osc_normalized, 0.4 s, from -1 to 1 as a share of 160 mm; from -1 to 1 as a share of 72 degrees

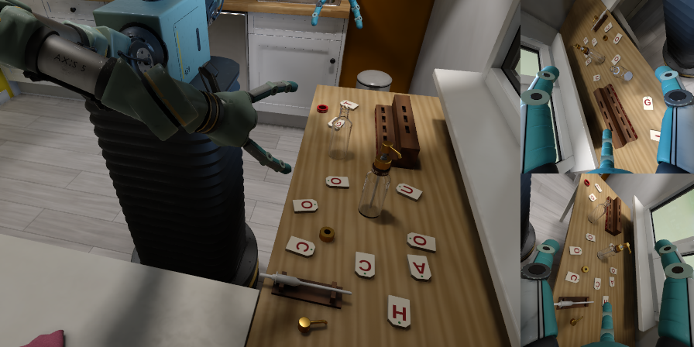R 395 -343 353, 43 72 -54, 90 -30 32, 142, tips 0 -82 147, 71 41 147, -71 41 147. L 479 261 383, 17 -73 -67, -96 4 -29, 142, tips 0 82 147, 71 -41 147, -71 -41 147. Base. Camera 513 -875 701, -19 74 -64, 97 24 0

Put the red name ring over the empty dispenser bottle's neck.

[0.000, 0.000, 0.000, 0.000, 0.000, 0.000, -1.00, 0.000, 0.000, 0.000, 0.000, 0.000, 0.000, 0.000, 0.000, 0.000, -0.137, 0.316, -0.034, 0.053, -0.078, -0.033, -1.00, 0.000, 0.000, 0.000, 0.000, 0.000, 0.000, 0.000, 0.000, 0.000, 0.000, 0.000, 0.000]
